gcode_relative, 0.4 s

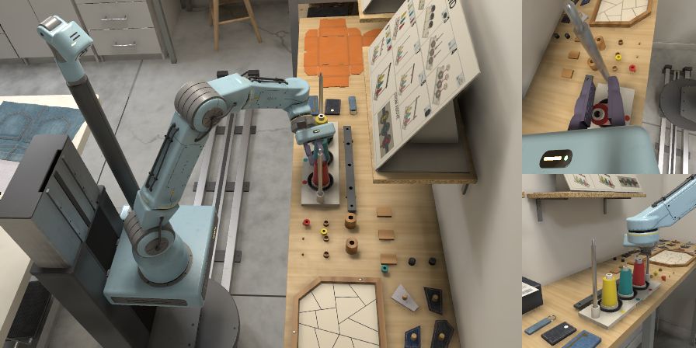R 505 177 159, 29 -84 -47, -94 -33 1, 20. Base. Camera 538 -698 1169, -13 63 -77, 99 9 -10

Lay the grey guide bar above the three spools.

G91 G1 X26.9 Y19.8 Z-2.1 A17.4 B4.2 C12.0 S32.6
